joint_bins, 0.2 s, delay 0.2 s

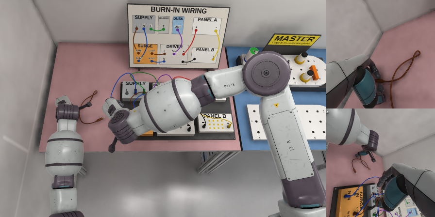R joints 121 3 -117 103 57 -72 70, 645 175 242, 27 -41 -87, 85 53 1, 33, tips 22 31 153, 34 84 155, 9 85 154. L joints 44 35 -25 77 19 -68 39, 818 434 -4, 0 1 -100, -91 -41 0, 10, tips 24 -36 133, 26 -80 135, 9 -54 93. Torso joints 552. Base. Camera 216 198 1201, 38 -18 -91, -28 -96 7

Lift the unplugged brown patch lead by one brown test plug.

128 128 128 128 128 128 128 71 128 128 128 128 128 128 128 128 128 128 128 128 128 128 128 128 23 128 128 128 128 128 128 128 128 128 128 128 128 128
